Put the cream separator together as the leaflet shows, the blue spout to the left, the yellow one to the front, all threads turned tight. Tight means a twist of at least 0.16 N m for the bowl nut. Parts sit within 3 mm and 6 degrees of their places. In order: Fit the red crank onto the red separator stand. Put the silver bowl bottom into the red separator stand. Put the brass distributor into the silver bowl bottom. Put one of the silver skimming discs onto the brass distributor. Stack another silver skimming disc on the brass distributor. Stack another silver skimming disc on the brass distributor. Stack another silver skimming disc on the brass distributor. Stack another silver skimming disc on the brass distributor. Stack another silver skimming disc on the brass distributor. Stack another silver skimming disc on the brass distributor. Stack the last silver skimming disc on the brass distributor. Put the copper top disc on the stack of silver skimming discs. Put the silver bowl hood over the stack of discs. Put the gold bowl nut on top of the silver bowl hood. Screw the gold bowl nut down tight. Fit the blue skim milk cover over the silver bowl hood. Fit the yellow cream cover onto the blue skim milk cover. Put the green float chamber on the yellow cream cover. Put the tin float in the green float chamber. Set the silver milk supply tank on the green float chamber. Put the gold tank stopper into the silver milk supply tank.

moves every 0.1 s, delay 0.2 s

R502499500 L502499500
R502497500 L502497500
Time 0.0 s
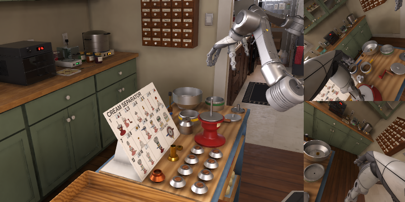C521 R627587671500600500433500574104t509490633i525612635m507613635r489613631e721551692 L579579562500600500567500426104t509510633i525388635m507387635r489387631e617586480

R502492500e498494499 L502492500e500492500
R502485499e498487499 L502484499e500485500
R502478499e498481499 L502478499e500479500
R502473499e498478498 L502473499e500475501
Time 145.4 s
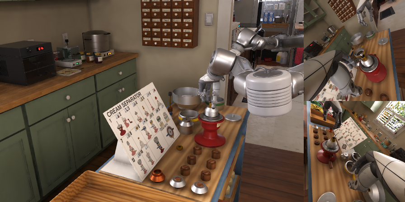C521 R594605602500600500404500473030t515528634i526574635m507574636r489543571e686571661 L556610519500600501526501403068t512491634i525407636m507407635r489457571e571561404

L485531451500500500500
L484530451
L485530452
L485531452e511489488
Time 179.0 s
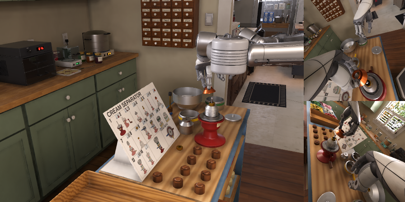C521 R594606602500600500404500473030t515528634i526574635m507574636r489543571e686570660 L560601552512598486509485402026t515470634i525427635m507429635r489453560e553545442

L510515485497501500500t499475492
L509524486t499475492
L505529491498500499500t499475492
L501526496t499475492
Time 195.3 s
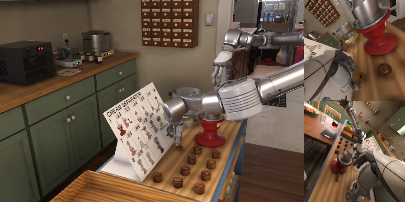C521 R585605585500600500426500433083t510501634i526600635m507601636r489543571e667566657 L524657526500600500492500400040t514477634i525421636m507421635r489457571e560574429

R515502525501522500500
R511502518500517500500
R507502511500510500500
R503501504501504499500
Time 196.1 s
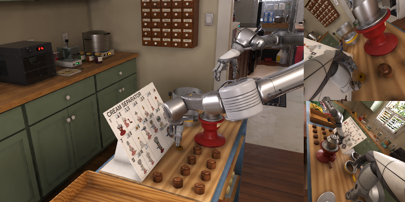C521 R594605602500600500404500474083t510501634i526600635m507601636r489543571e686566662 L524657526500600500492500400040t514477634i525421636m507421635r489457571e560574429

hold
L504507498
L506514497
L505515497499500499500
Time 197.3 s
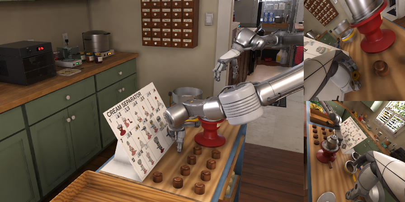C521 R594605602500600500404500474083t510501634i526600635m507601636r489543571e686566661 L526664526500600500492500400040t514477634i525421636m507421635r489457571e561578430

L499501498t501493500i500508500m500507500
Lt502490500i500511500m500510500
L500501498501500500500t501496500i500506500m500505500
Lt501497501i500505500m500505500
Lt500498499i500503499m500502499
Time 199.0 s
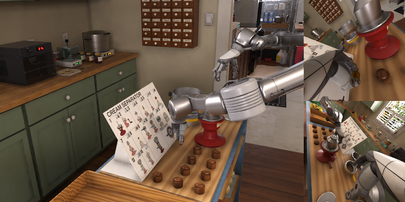C521 R594605602500600500404500474083t510501634i526600635m507601636r489543571e686566661 L528654527500600500504500400020t515468634i525432636m506432635r489455563e561573426

L521459509501471500500t501485495r500499499
L520459510501471500500t500485495r500499499
L520459509501471500500t500485495
L520459509500471500500t500485496
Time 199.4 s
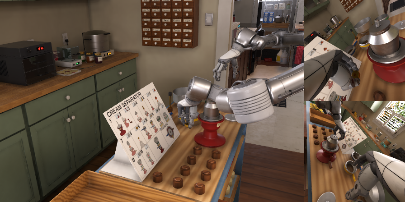C521 R594605602500600500404500474083t510501634i526600635m507601636r489543571e686566662 L537636531500600500542500409020t516468634i525432636m506432635r489454560e564572420

L521461510500472500500t500485496
L522463510499472500500t500485496
L525466511499471500500t500484495e483498554
L528471513499471499500t500484495e484499563
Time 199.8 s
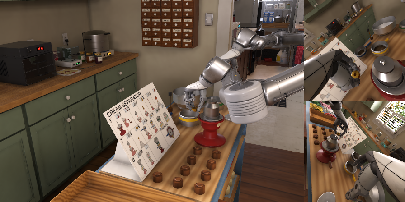C521 R594605602500600500404500474083t510501634i526600635m507601636r489543571e686566662 L545619536500600501575501433020t516468634i525432636m506432635r489454560e562574424

L531478514499472499500t500484495m501506498e486497569
L532484515498474500500t500485496e487488571
L529491513498478500500t500485496e490481566
L523496510498484500500t500485496e494482555
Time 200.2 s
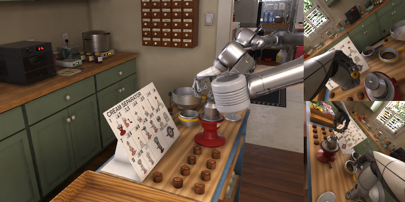C521 R594605602500600500404500474083t510501634i526600635m507601636r489543571e686566661 L557607542500600502595500469020t516468634i525432636m507432635r489454560e557573442

L514500505498491500500t500484495e498490540
Lt500484495e499494524
Lt500484495
Lt500484496
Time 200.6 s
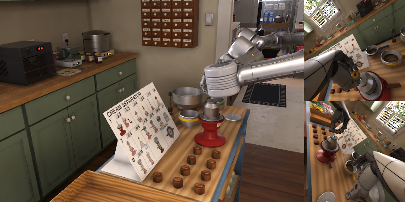C521 R594605602500600500404500474083t510501634i526600635m507601636r489543571e685566661 L564605547499600501599501488020t516468634i525432636m507432635r489454560e553567459

Lt500485496
L501503499500500499500t500485496
L502507498t500484495e500496513
L502508497t500484495e499493511
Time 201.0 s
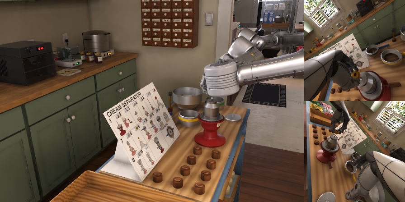C521 R594605602500600500404500474083t510501634i526600635m507601636r489543571e685566661 L564606546500600500599500488020t515468634i525432636m507431635r489454560e553567459

L501507497t500484495e499492512
L500507498t500484495e499493512
L500507498t499485495e499491513
L500506498t499485495e499491513
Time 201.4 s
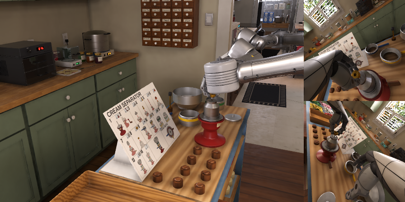C521 R594605602500600500404500474083t510501634i526600635m507601636r489543571e685566661 L565609546500600500599500488020t516468634i525432636m507431635r489454560e553565459

L501506498500504499500t499485496i499510497e499492509
L501504498501524499500t499485496e499489487
L501502497501547499500t499485496e501493462
L501501496501559500500t499484495i498509497
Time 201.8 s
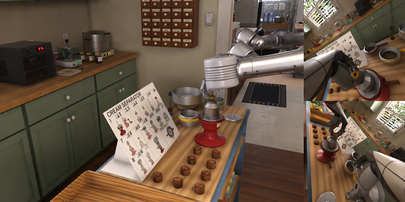C521 R594605602500600500404500474083t510501634i526600635m507601636r489543571e685566661 L565611546501600500598499483020t516468634i526432636m507431635r489454560e552561458

L501501497501562500500t499485496
L501501497501561499500t499486496i498510497
L501501497501559499500t499486496e502466484
L500501497502554498500t499486496
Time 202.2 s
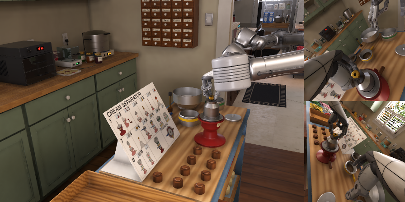C521 R594605602500600500404500474083t510501634i526600635m507601636r489543571e686566661 L565611546500600498554498416020t516467634i526431636m507431635r489454560e555557438

L500501497502548498500t499486496m499508498
L500500497501545499500t499486496e495477525
L500501498500545500500t499486496e492506530
Re510496501 L500501498500545499500t499486496m500508497e491525533
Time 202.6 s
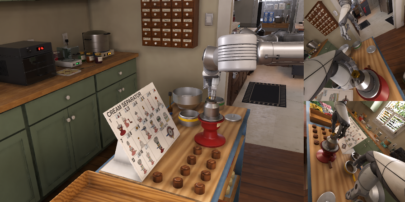C521 R594605602500600500404500474083t510501634i526600635m507601636r489543571e686566662 L565611546500600499483499402020t516467634i526431636m507431635r489454560e556542433

L500501497500549498500t499486496
L500501498500555499500t499486496
L501500498500560499500t499486496
L501500498499562500500t499486496e498511571
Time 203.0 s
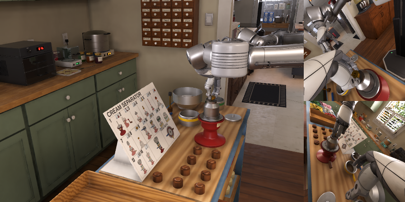C521 R594605602500600500404500474083t510501634i526600635m507601636r489543571e685566661 L564611546500600500424500434020t516467634i526431636m506431635r489454560e554547441

L501500498499551500500t499486495i498510497
L501500498499528500500t499485495
Lt499485495
Lt499487496i498508497m500505498
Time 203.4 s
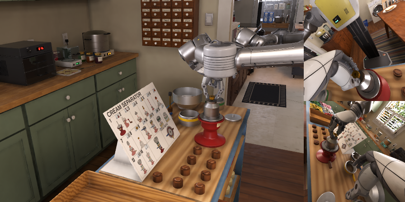C521 R594606602500600500404500474083t510501634i526600635m507601636r489543571e686565661 L564611546501600501400501505020t516468634i526432635m506432635r489454560e552552462

Lt499485496m500506498
L501500498500500500500t499484496
Lt499484496i499509498
Lt499484496
Lt499484495
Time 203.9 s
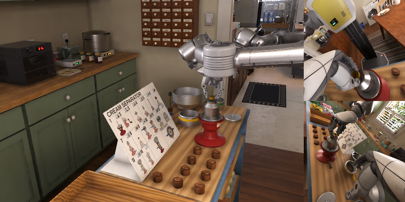C521 R594605602500600500404500474083t510501634i526600635m507601636r489543571e686565661 L565611546501600500400501508020t515469634i525432635m506432635r489454560e552553464

Lt499484495i498509497
Lt499484495
Lt499484495
Lt499484495
Lt499488496i499506498m500505498
Lt500496499i500502499m500502499
Lt500501500i500499500m500499500
hold
Li500499500m500499500
Lt500501500i500499500m500499500
Lt500502500i500497500m500497500
Lt499504500i500497500m500496500
Lt500503500i500497500r500500501
Lt500501500i500497500r500502505
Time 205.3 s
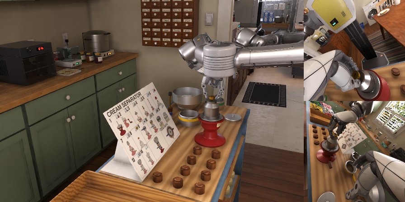C521 R594605602500600500404500474083t510501634i526600635m507601636r489543571e686565661 L565611546501600500400501508025t515471634i526430636m506429635r489454560e552553464

Lt500499500r500503507
Lr500503507
L501501498500496500500r500501506
L500500498499476501500r500500504
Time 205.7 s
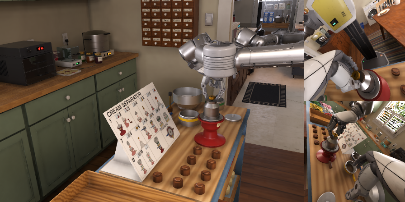C521 R594605602500600500404500474083t510501634i526600635m507601636r489543571e686565661 L565611546501600500400501508031t515474634i526426636m506426635r489456564e552553464

L500500497499453502500e499494469
L499500496500441502500
L500500496501439501500r500500501
L501500497502443500500
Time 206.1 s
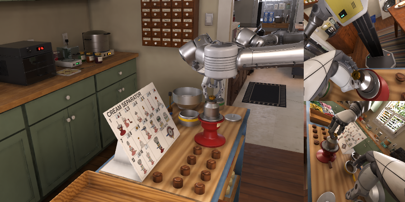C521 R594606602500600500404500474083t510501634i526600635m507601636r489543571e686565661 L564611546499600498403498475031t515473634i526426636m506426635r489457570e552551456

L501500498502447500500m501500500
L501500499502451500500
Re510497501 L502500499503453500500e503512487
L502500498503452501500
